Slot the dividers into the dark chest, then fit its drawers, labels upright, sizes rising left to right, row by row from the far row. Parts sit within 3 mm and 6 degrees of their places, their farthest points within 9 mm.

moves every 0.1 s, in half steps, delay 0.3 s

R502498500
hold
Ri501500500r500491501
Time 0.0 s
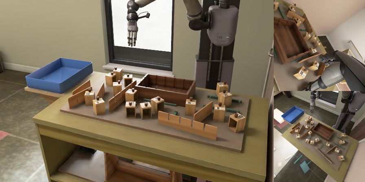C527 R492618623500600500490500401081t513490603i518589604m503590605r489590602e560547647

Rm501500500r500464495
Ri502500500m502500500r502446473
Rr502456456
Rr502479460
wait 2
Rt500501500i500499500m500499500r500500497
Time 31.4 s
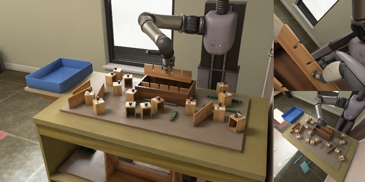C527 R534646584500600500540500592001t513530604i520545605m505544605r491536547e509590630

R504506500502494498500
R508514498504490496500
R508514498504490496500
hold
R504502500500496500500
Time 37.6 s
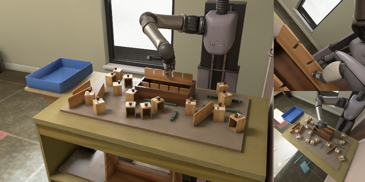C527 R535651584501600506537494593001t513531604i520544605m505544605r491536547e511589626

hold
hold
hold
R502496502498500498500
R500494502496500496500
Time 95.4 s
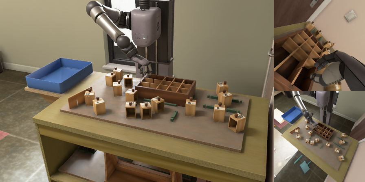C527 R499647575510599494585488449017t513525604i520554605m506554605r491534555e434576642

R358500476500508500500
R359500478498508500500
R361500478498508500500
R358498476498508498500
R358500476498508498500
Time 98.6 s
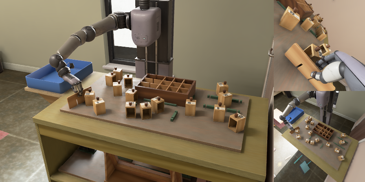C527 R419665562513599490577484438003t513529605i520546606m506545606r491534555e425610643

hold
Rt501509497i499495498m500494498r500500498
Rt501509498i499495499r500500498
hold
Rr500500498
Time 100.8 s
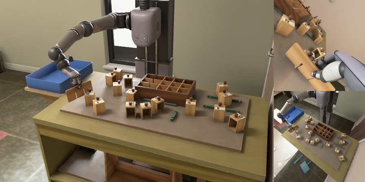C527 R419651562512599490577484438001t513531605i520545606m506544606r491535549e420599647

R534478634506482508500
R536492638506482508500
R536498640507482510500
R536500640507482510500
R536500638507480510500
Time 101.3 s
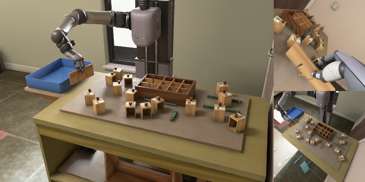C527 R423638581508599494583490445001t513531605i520545606m506544606r491535549e407587669

R533500628506482508500
R530500612506484508500e485520591
R523500587506488506500
R516500561504490504500
R510500535
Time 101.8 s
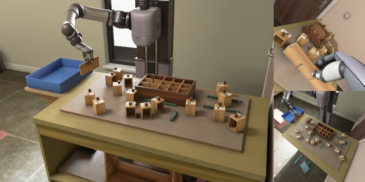C527 R430638608502600498589497455001t513531605i520545606m506544606r491535549e402586692

hold
hold
hold
R502498500
hold
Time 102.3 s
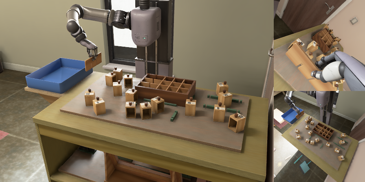C527 R432638619500600500591500460001t513531605i520545606m506544606r491535549e401589698

B500503500
B500510500
B500521500
B500532500
B500542500
B500551500
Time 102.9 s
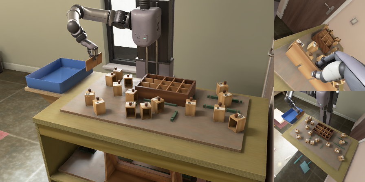C527 R435639618501600500592499460001t513531605i520545606m506544606r491535549e405588696

B500559500
B500564500
B500568500
B500570500
B500571500
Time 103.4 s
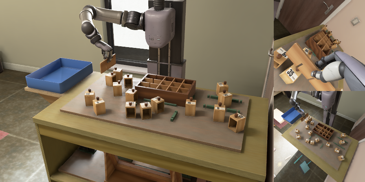C527 R460638607500600500592500460001t513531605i520545606m506544606r491535549e429588686

B500569500
B500566500
B500561500
B500554500
B500546500
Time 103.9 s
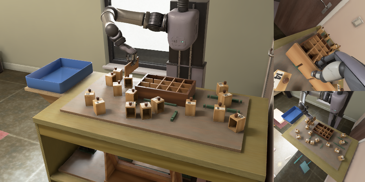C527 R493638592500600500592500460001t513531605i520545606m506544606r491535549e462588672

Rt501510497i499497499r500500499 B500536500
B500526500
B500514500
hold
hold
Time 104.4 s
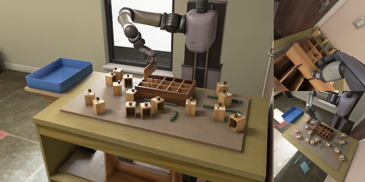C527 R514638583500600500592500460001t513531605i520545606m506544606r491535548e483589663

hold
hold
hold
hold
hold
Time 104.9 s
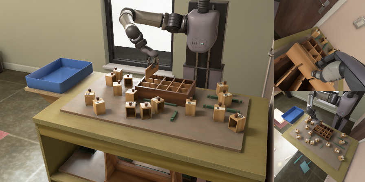C527 R514638583500600500591500460001t513531605i520545606m506544606r491535548e484589662

hold
R496508500498496498500
R492518500498494494500
R492530502498492494500
R494534502
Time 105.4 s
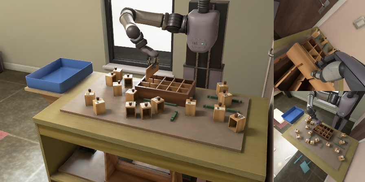C527 R514639583500600500592499460001t513531605i520545606m506544606r491535548e484589662

R498528500
hold
hold
hold
hold
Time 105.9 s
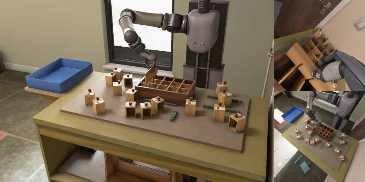C527 R513644583503600499593497463001t513531605i520545606m506544606r491535548e483590662

R504504502498496498500
R504508504496494498500
R504508504
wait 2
R502500500
hold
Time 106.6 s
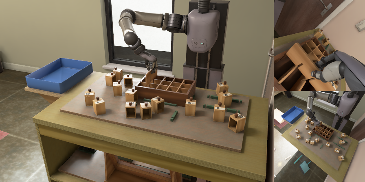C527 R513646584504600497594495466001t513531605i520545606m506544606r491535548e483591662

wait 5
R500498500
R500500500
R502502500
R502506502498500500500
R504510502496498500500
R504510504494500502500
R504508504t500510497m499494497
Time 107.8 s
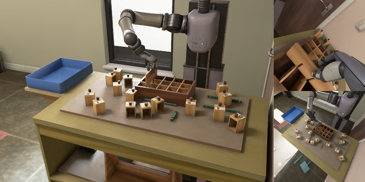C527 R513646584504600497594495466001t513531605i520545606m506544606r491535548e483591662

R502506504500500500500
R502508498506500498500
R500510496512500495500
R502510494
hold
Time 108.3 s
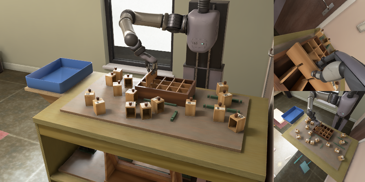C527 R513648584504600495594495466001t513531605i520545606m506544606r491535548e483592663

R502502500
hold
hold
R500496496506500496500
R497492490508500492500
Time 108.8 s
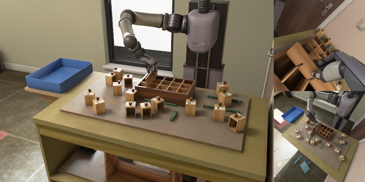C527 R513649583505600500594495466001t513531605i520545606m506544606r491535548e483591660

R497492488508500492500
hold
R500496496
hold
hold
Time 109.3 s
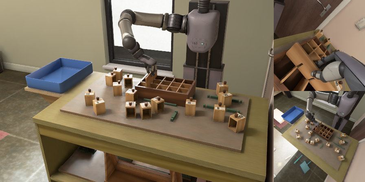C527 R512649582509600503594492466001t513531605i520545606m506544606r491535548e483591657

R502500500498498502500
R502502500496498502500
R502502502494498504500
R502504502492498504500
R504506504492498504500
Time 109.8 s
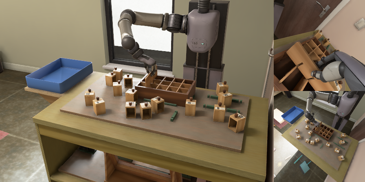C527 R512649582509600503594492466001t513531605i520545606m506544606r491535548e483591658

R504508504490500505500
hold
hold
hold
hold
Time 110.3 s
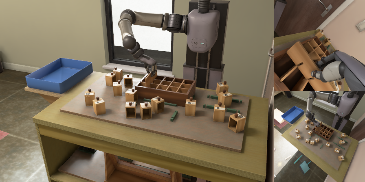C527 R513650583506600498594493467001t513531605i520545606m506544606r491535548e483592660

R502508502498500500500t500514495i499494498m499492496
R502518504496500500500t500519493i498492497m498490495
R502534504t500519492r500501499
R502548502
R502558500i498491496
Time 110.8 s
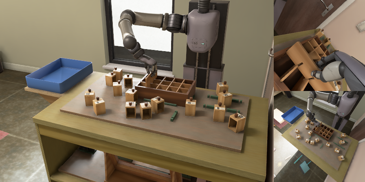C527 R513651583506600496594493467000t513532605i520545606m506544606r491535548e483592661

R502560498
R502552498
R502542498
R502526498
hold
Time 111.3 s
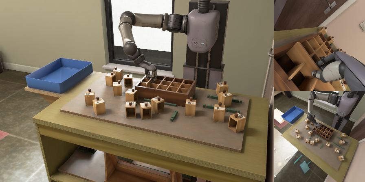C527 R513661584506600495594493467000t512532605i520545605m503544606r491536547e483595660

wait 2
Rt500510497i499496499m501495498
R502500498t500501500i500500501m500499500
Rt500498500i500502500m500502500
R502498498t500497500i500503500m499503500
R502494500t500497499i500507500m499504499
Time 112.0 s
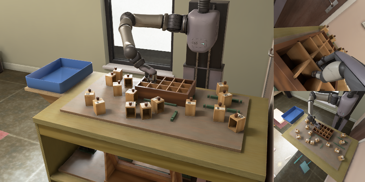C527 R513663584506600495594493467001t512531605i520545606m504544606r491536547e483595659

R502488500t500493499i500508499m499509499r500499502
R502474500t500493500i500508500m501510500r500498505
R500460498t500495500i500505499m502508500r500498506
R490440493500510500500r500499505
R477424485500524500500r500500504
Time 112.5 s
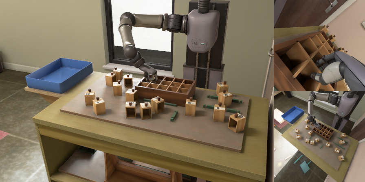C527 R513662583506600495594493467016t513524604i520553605m503552605r491535549e483595659

R456428470502544500500
R437444458502562502500
R423468446502574502500
R417484443502580502500e500498504
R414492441502582502500
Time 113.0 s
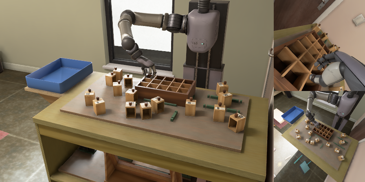C527 R507650580505600495586493449021t513522604i520556605m505556605r491534555e483592663

R416496441502582502500
R416498441502584502500
R417498443502584502500
R415498443502584502500
R415498443502582502500
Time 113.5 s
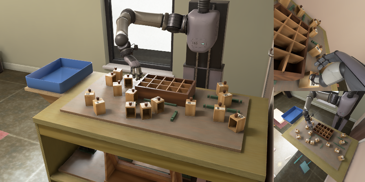C527 R489648568501600495545495411021t513522604i520556605m505556605r491534555e483590661

R414498441502582500500
R414498441502582500500e525456420
R414498441502582500500e533458410
R414498441502584500500e538468402
R414500441502584500500e544482393
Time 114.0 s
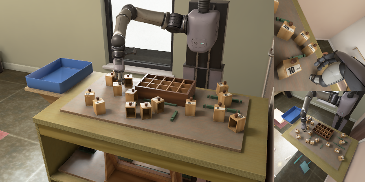C527 R472648557500600498489498401021t513522604i520556605m505556605r491534555e486581650

R417502443502582500500e544504389
R423508446502578500500
R431514450502568500500
R450522463500552500500
R469526476500534500500
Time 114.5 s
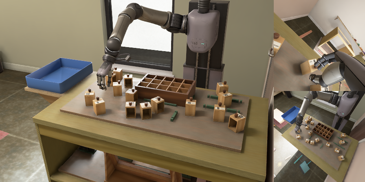C527 R454648545500600500437500422021t513522604i520556605m505556605r491534555e494579629

R485520489500518502500
R496510496
hold
R504498500500502500500
hold
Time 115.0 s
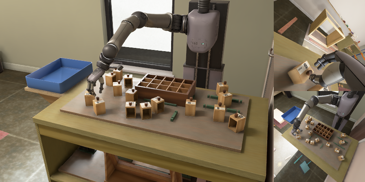C527 R446652540500600500420500440021t513522604i520556605m505556605r491534555e499587618

R502498502
hold
R502502502
R502508502
R502518502
R502528502
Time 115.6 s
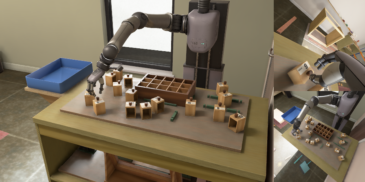C527 R446653540501600500419501441021t513522604i520556605m505556605r491534555e499587618

R504532504
R504530504
R504522502t500505500i500496500m500495500
hold
R502506502t500505500i500496500m500495500
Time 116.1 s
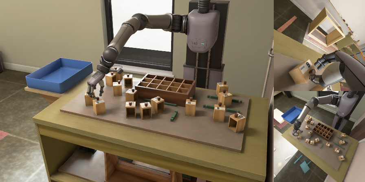C527 R446657540501600500419501441021t513522604i520556605m505556605r491534555e499589617

Rt500504500i500496500m500495500
Rt500504500i500496500m500495500
Rt500505500i500496500m500495500
Rt500500499i499495500m501500500
Rt500502499i499499500m500499499
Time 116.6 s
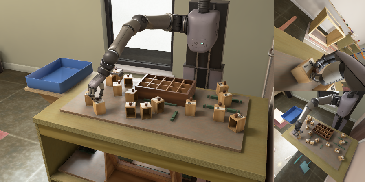C527 R447659540500600500419500441011t513527605i520551605m505550605r491534555e499590617

Rt501509497i499497499m500496498
Rt501516495i499495498m500493497r500500498
R502500502t502520493i499493497m500491496
R502488500t502518493r500500498
R502472500i498493497r500500498
R502440500r500500498
R504412502500498502500t501517494i498492497r500500498
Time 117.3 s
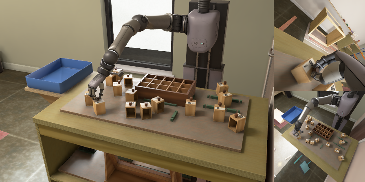C527 R447660540500600500419500441006t513529604i520548605m506548605r491534553e499590617

R514386503498492502500e496442532
R530378506500482500500r500500498
R563396510500462500500
R593422515500442500500
R617456517500428500500r500501498
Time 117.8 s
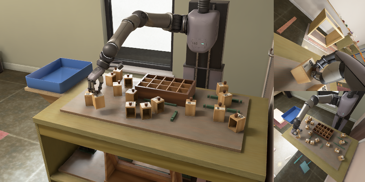C527 R447646540500600500421500439006t513530604i520549605m506548605r491534551e499581621

R629478519500420500500
R633492516500416500500
R633498516500416498500e469512556
R633498516500416498500r500501499e471522546
R633498518500416498500e474526534
